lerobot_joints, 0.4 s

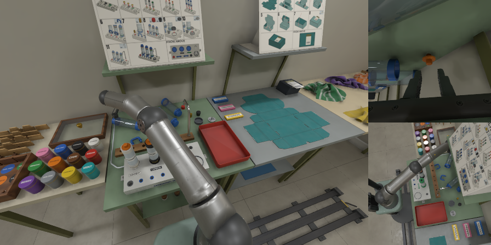R joints -20 62 19 46 -66 75 -82, 772 199 70, 47 -56 -68, 76 65 0, 30. Torso joints 447. Base. Camera 12 127 604, 70 -20 -69, -28 -96 0
{"j1.pos": -20.0, "j2.pos": 61.6, "j3.pos": 19.1, "j4.pos": 46.5, "j5.pos": -66.3, "j6.pos": 74.8, "j7.pos": -82.0, "grip.pos": 27, "t1.pos": 447.4, "forward.pos": 0.0, "left.pos": 0.0, "turn_left.pos": 0.0}

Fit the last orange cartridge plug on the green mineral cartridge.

{"j1.pos": -18.6, "j2.pos": 63.7, "j3.pos": 18.4, "j4.pos": 45.4, "j5.pos": -66.6, "j6.pos": 72.5, "j7.pos": -82.4, "grip.pos": 27, "t1.pos": 447.3, "forward.pos": 0.0, "left.pos": -0.1, "turn_left.pos": 0.0}
